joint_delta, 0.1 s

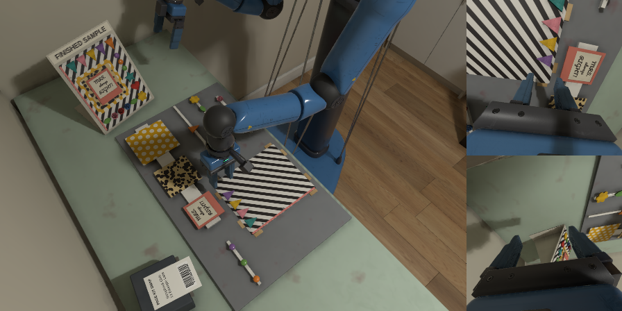R joints 25 -9 135 10 -106 -21, 397 -326 954, 37 0 -93, 0 100 0, 94. L joints -8 14 93 -5 -104 -83, 528 170 860, 7 7 -99, 100 0 7, 42. Torso joints 703. Base. Camera 768 560 1692, -32 -43 -84, -81 59 0

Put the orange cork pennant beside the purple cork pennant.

R500500500500500500500 L442503500509483560506 B500500500
